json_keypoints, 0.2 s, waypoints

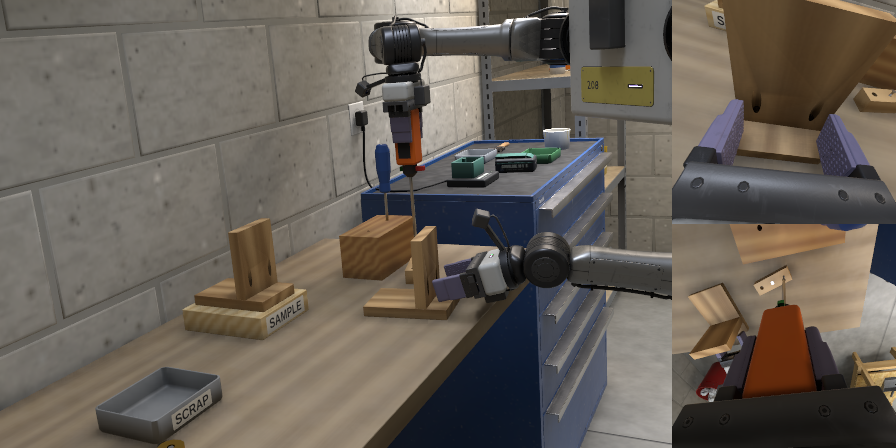R 451 -159 284, -1 0 -100, -73 -68 0, 42. L 493 74 53, 75 -62 -25, -63 -77 0, 74. Base. Camera 1027 1216 471, -28 -93 -23, -95 31 -10
{"right": {"points": [451.6, -159.1, 404.2, 473.4, -137.7, 284.2, 428.2, -179.9, 284.3]}, "left": {"points": [403.4, 148.1, 82.1, 463.5, 37.9, 52.7, 523.1, 110.6, 52.5]}, "base": [0.0, 0.0, 0.000]}

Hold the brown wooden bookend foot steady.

{"right": {"points": [451.4, -159.2, 423.2, 469.8, -141.0, 303.2, 431.8, -176.5, 303.3]}, "left": {"points": [403.4, 148.1, 82.3, 463.5, 38.0, 52.9, 523.1, 110.6, 52.7]}}
